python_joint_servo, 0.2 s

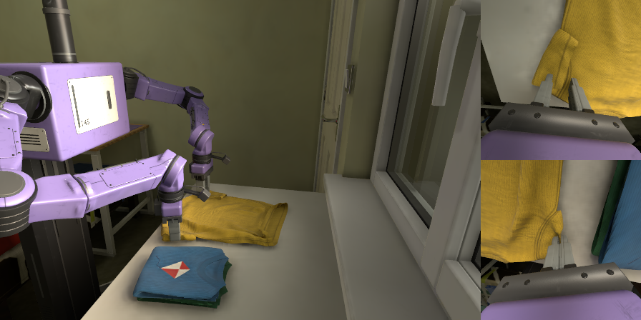R joints 52 45 103 113 -85 -100 -106, 408 -123 785, -3 8 -100, 36 -93 -9, 4. L joints 69 51 83 117 -86 -90 -88, 399 162 780, 0 0 -100, -7 -100 0, 33. Torso joints 744. Base. Camera 723 -786 1258, -18 93 -33, 98 20 1
right.servo_j([0.911, 0.791, 1.798, 1.968, -1.488, -1.741, -1.841])
right.gripper.move(0.004)
left.servo_j([1.200, 0.894, 1.453, 2.041, -1.509, -1.578, -1.530])
left.gripper.move(0.033)
torso.move(0.744)
base.move(0.000, 0.000, 0.000)

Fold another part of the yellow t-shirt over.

right.gripper.move(0.000)
left.servo_j([1.198, 0.909, 1.452, 2.045, -1.514, -1.570, -1.543])
left.gripper.move(0.000)
